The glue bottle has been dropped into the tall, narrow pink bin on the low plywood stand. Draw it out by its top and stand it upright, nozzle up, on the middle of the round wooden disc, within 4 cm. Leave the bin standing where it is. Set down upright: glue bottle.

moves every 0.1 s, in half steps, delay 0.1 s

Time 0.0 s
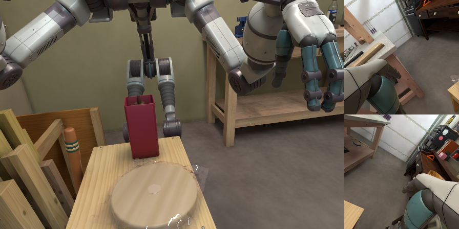C523 R403526335500600500505500400119t521486652i530630654m506630655e339528440 L559532350499600500495500600119t521514652i530370654m506370654e572554460

hold
Li499500500m500502500
L500500500i497500500m500524498
Li494500500m500554482
R500500500 Li493500499m502567454
Lm503549448
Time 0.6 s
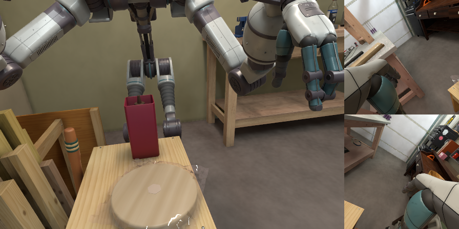C523 R403526335500600500505500400119t521486652i530630654m506630655e339528440 L559532350499600500495500600103t521514652i526371653m506410645e572554460

Lm502522462
hold
Lm500502492
Li499501500m500501494
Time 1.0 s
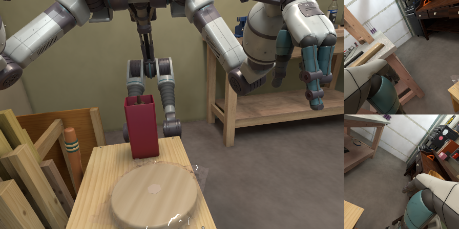C523 R403526335500600500505500400119t521486652i530630654m506630655e339528440 L559532350499600500495500600084t521514652i522374654m508445598e572554460

L493500505t500497501i499504500
L482500513500498500500t500493501i500507500
L464500527500494500500t500490501i500507499
L444502544500488500500t500489501i500507499
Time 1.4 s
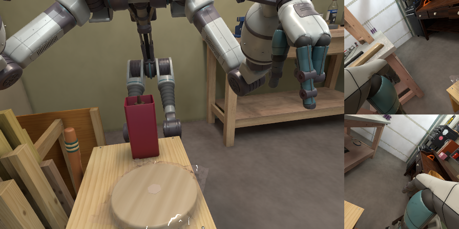C523 R403526335500600500505500400119t521486652i530630654m506630655e339528440 L557532352499600500494500600074t522509653i521382656m508446593e572555460

L425502557500484500500t500490500i500507499
L412502565500480498500t500489500i500508500
L409502570500476498500t500489500i500510500
L407502572500474500500t500489500i500511500
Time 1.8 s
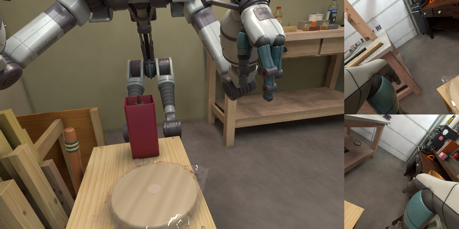C523 R403526335500600500505500400119t521486652i530630654m506630655e339528440 L541532364500600498482502598056t522495653i522392655m508446593e565561464

L420500560502478500500t500489500i500511500e488508504
L439498541502484500500t500490500i500511500e564468495
L456500531502488500500t500490500i500505500e627426486
R502500500 L464502527502490502500t500491500i500505500e645402479
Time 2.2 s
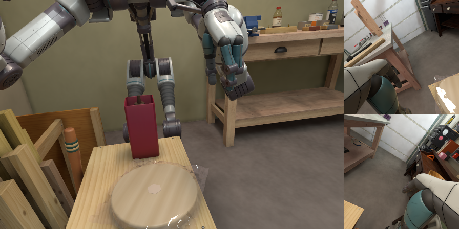C523 R403526335501600500505500400119t521486652i530630654m506630655e339528440 L527533375501600498468502595037t522483653i522405655m508446593e565562466

L464502529500490502500t500499500i500505500e630392473
L462500528500488502500i500501500e606386463
R498500500 L460500530502488502500t499500500i500502500e586382453
L462500530503490504500t500495500e571378447
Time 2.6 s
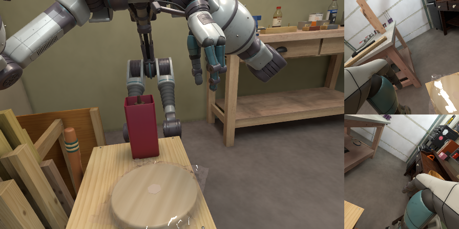C523 R403526335500600500505500400119t521486652i530630654m506630655e339528440 L518533381502600497460503592032t522479653i522409655m508446593e590541460

L464500529503490504500i500502500e555380446
L464500529502488502500t501490498i501510498m500499499e538380440
R500498500 L462500528502488502500t500499500i500501500m500499500e523380436
L462502530502488502500t499500500e511384436
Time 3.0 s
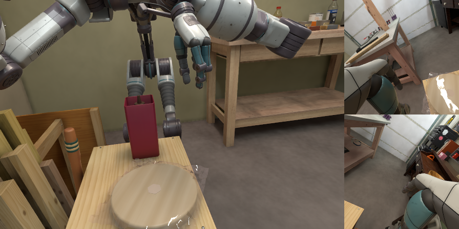C523 R403526335500600500505500400119t521486652i530630654m506630655e339528440 L511533387502600498452503588022t522472653i523414654m508446592e601517448

L462500530502488502500t499503501e499388436
R500500500 L462498530502488502500e485394436
L460498530502488502500e470394434
L453500535502486500500e457392425
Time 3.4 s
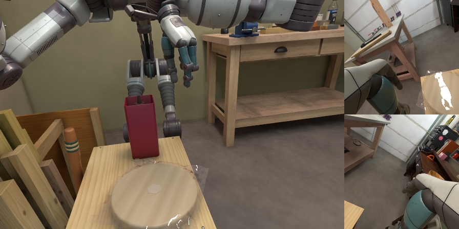C523 R403526335500600500505500400119t521486652i530630654m506630655e339528440 L503534394501600498445503584026t521474653i522411655m508445593e601495435

L447500540502484500500e436392420
L441502543502482500500e418398419
L429504553502478500500e386400411
L416506563502474500500e360408409
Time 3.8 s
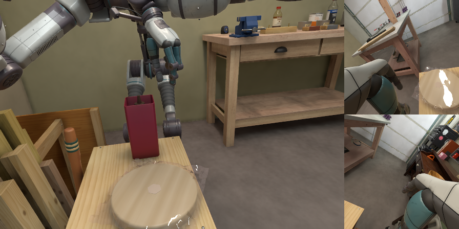C523 R403526335500600500505500400119t521486652i530630654m506630655e339528440 L492534402501600497436503576026t521474654i522411655m508445593e589474420

L411512567502474498500e342418416
L414518565502476498500e341432432
L429526555502480500500e358446454
L445530540502484500500e397494470
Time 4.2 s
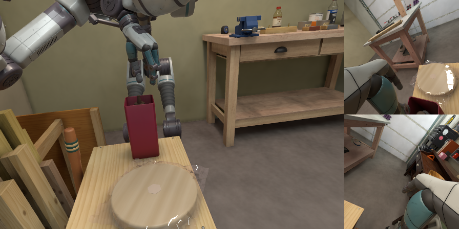C523 R403526335500600500505500400119t521486652i530630654m506630655e339528440 L475538416503600497423504564026t521474654i522411655m508445593e559458403

R502500500 L467532523502490500500e445534484
L486528512502494500500e479552493
L496516503
hold
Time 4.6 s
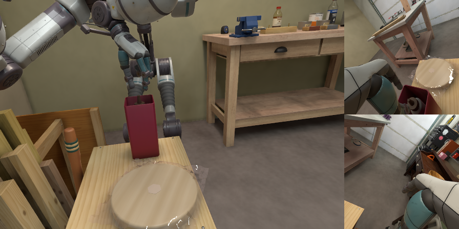C523 R403526335500600500505500400119t521486652i530630654m506630655e339528440 L469544420503600497419504559026t521474654i522411655m508445593e544461399

L498500500
hold
R500500500 L500502500
L500512498
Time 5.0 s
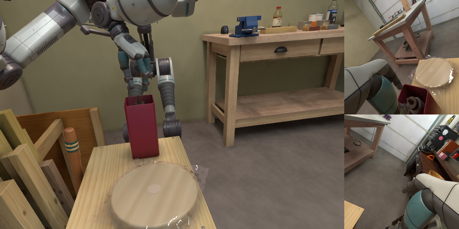C523 R403526335500600500505500400119t521486652i530630654m506630655e339528440 L468544420503600497419504559026t521474654i522411655m508445593e544462399

L499526496
L499544496
L499558496
L500556498e494532499
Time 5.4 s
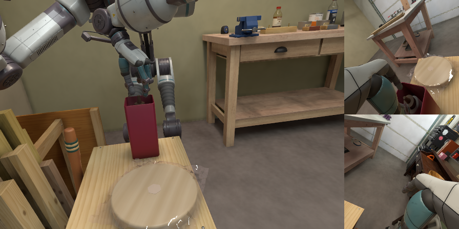C523 R403526336500600500505500400119t521486652i530630654m506630655e339528440 L468550419503600498419504559026t521474654i522411655m508445593e544465399

L500544498
R500500500 L500532500
L498522502
L500512500
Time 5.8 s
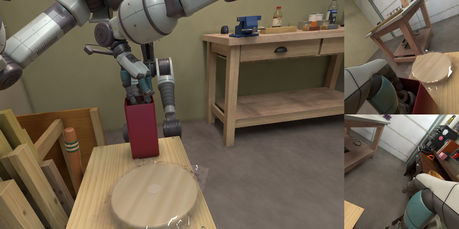C523 R403526335500600500505500400119t521486652i530630654m506630655e339528440 L468559419503600498419504559026t521474654i522411655m508445593e543471399

L500504500
hold
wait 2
Lt500496500i500502500
Lt500493500i500505500
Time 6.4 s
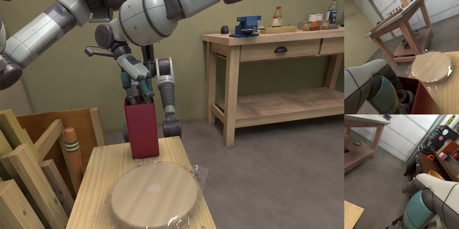C523 R403526335500600500505500400119t521486652i530630654m506630655e339528440 L468560419503600497419504559026t521474654i522411655m508445593e542472399

hold
Lt500494500i500505500
Lt500499500i501505500
Lt501496499i501504499
